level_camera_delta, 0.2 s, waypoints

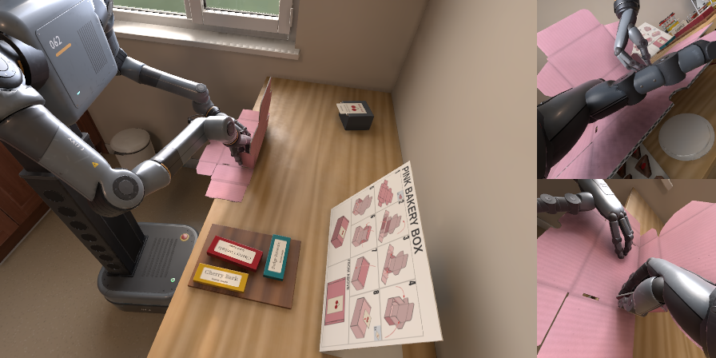R -75 727 753, 9 99 -13, 46 7 88, 0, tips 17 37 124, 24 52 124, 6 52 124, -13 53 121. L -114 775 901, 44 85 -31, -68 53 50, 90, tips 124 -4 34, 29 -109 122, 6 -110 123, -18 -108 121. Base. Camera 1605, 3 74 67, 100 -3 0

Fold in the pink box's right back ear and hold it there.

R502516498500503500500t501513496i500496499m500494498r500497499 L499510501502500504485t500500500i500504502m500511503r500503501 B500500500
